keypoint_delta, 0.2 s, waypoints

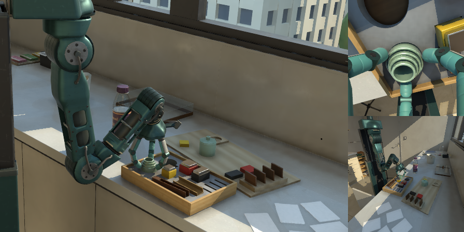R -29 736 1545, 0 100 1, -8 1 -100, 54, tips 0 -37 152, 30 17 152, -31 18 151. Base. Camera 1663, 2 35 94, 100 -7 0

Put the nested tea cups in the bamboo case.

R501481501500500511498500489t500496501i505504500m495503500
